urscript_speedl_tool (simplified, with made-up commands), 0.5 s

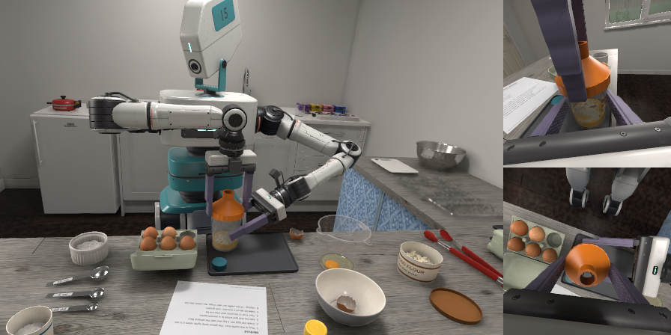R -34 416 804, -1 100 0, 93 1 36, 94. L -34 476 806, -83 34 -44, -48 -1 88, 81. Base. Camera 537, 3 34 94, 100 -8 0

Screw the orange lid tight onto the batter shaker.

right: speedl(in_tool([-0.001, -0.002, 0.001, 0.00, 0.01, 2.01]), a=5)
right: rq_move(102)
left: speedl(in_tool([-0.002, 0.000, -0.001, 0.00, -0.01, 0.00]), a=5)
left: rq_move(127)
set_base([0.000, 0.000, 0.000])
